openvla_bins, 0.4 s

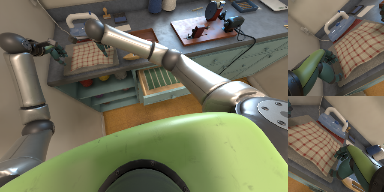R -234 -271 581, -2 34 94, -31 -90 32, 46, tips 15 17 124, 21 77 125, 4 77 125, -12 78 122, -27 80 109. L -462 -213 557, -1 34 94, 22 92 -33, 46, tips 15 -16 124, 21 -77 125, 4 -78 126, -12 -78 122, -27 -80 109. Camera 1427, 0 -39 -92

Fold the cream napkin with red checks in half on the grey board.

127 142 161 128 128 128 123 128 128 128 128 128 128 128 128 128 128 128 128 128 128 128 128 141 163 128 128 128 124 128 128 128 128 128 128 128 128 128 128 128 128 128 128 128
